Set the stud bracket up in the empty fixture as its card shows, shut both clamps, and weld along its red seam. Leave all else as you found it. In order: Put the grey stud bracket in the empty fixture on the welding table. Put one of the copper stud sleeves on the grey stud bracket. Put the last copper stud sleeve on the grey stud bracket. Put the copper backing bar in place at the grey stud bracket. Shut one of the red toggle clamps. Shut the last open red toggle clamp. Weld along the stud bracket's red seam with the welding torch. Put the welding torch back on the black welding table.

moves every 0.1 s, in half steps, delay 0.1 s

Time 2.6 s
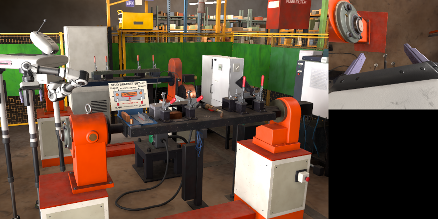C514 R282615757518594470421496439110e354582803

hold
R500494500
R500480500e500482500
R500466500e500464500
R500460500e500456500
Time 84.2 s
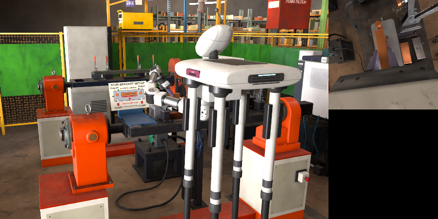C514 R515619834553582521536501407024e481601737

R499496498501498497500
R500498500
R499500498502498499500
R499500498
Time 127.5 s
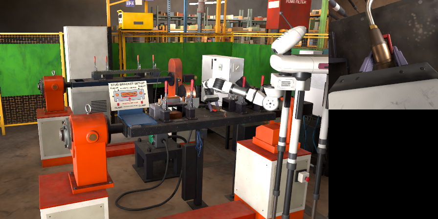C514 R600652850523581446407502463051e597591792

R518482439491510495490
R518480439489510496490
R516480435489510496500
R515478433489510494500e491478462
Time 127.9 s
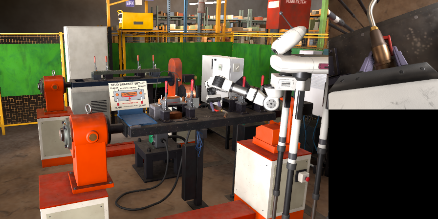C514 R602650839520579442405502469051e594587784

R513478432488508493500e493478461
R513476434488508493500
R512476435
R511476433489506494500
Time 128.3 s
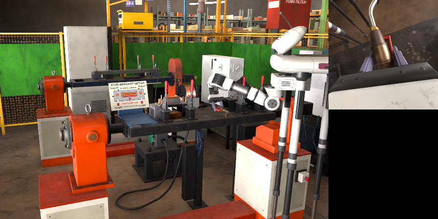C514 R604646826518577439403503475051e592581772

R511474433489506494500e498478459
R511472433489506494500e500476458
R511472433
R511474433491506495500e497492455
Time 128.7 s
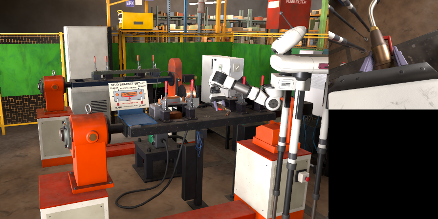C514 R605642816517576437403504478051e591577765

R510476431491508495500
R511476429
R514476427492506497500
R517476428492508497500
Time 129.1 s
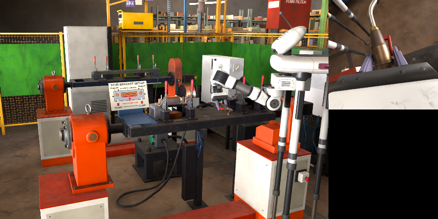C514 R606638804516575436402504480051e591574753

R517478428492508497500
R517480428494508496500e515478447
R516480426494508496500e518478445
R516482426494508496500e519482442
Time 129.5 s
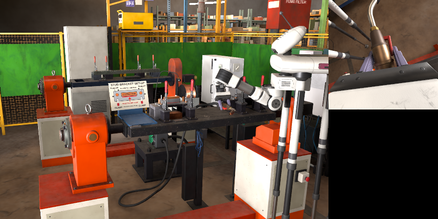C514 R609635788513575435401504484051e595569737

R516484420
R517484415495508498500
R518486410
R516488411496508497500
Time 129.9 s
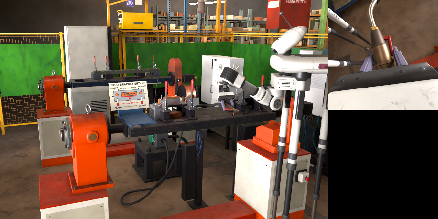C514 R611633775511575434401503487051e599567726

R510494409e539498418
R506498404496508495500e543504413
R502504400496508495500e552508407
R500510396498508496500e562512407
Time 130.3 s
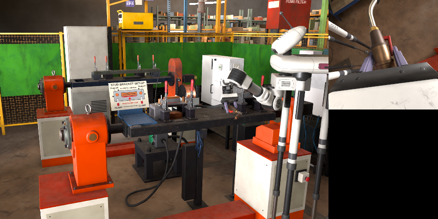C514 R613633755510575435401504490051e610568702

R495512394498508496500e572512409
R493512395498508496500e579514414
R495514394496508497500e584516421
R493514395496508497500e590520427
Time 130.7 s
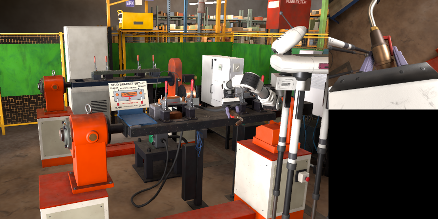C514 R610637734508577437400505493051e627572683

R493514395498508496500e595524434
R493514395e596528440
R493514395496506497500e595520453
R493516395496506497500e598506465
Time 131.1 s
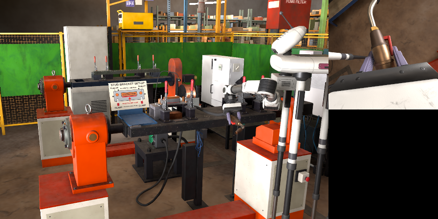C514 R608641715507578438400506496051e642577672

R496518396499506498500e599508471
R497522395e592516475
R496524396497504499500e584516481
R495526394498504501500e578516488
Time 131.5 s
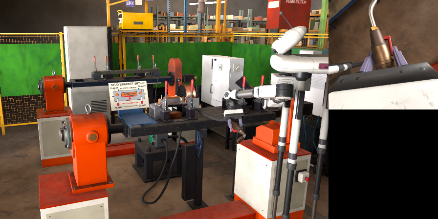C514 R606646695507579439400507498051e662581665

R496528396500504500500e571518491
R497528395e561520494
R497528395497504499500e554516497
R497528393498504501500e548514499
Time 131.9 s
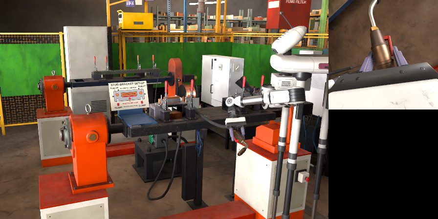C514 R605655672506581441400507499051e679587662

R497526393498504501500
R497526393498504501500e536532496
R497528393e531538495
R497528393498502501500e521530497
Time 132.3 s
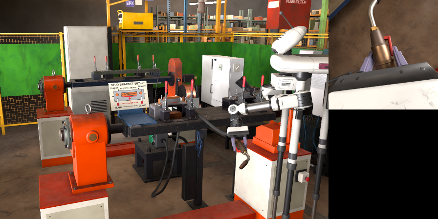C514 R603661654505583444400507500051e685592662

R497526393
R496526392496504500500
R497526391496504500500
R497526391498502501500
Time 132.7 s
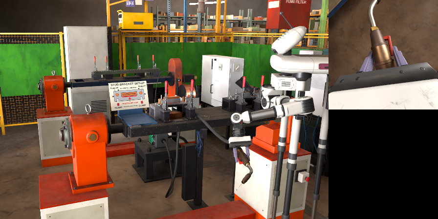C514 R602669634505584446400507501051e687599661

R497526391
R496526392496504502500e485518496
R497524393496504502500
R498520397
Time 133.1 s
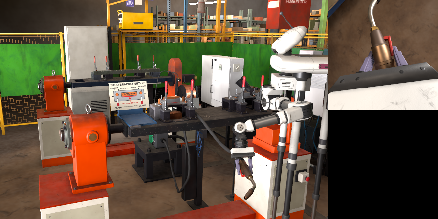C514 R600678611504586449400506502051e683607659

R500516416496502500500
R501508436
R503498459
hold
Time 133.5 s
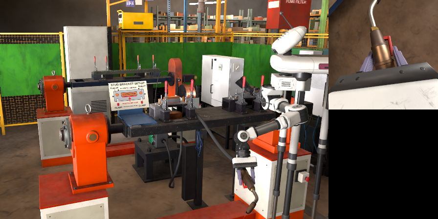C514 R599682597505587450400506502051e679611659

hold
hold
hold
hold
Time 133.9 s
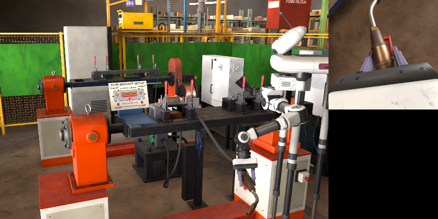C514 R599682597504586450400506502051e679611659

R501492488
R494500505493510499500
R482510524490518498500
R470520545488526497500
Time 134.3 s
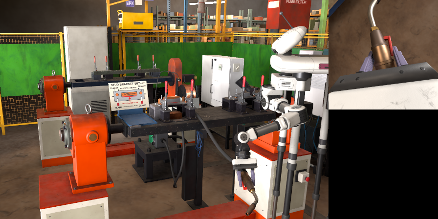C514 R599683598504586449400507504051e679611659

R462524560488532497500e500496500
R458526566489532496500e496498500
R459518568489532496500
R461516567488532497500
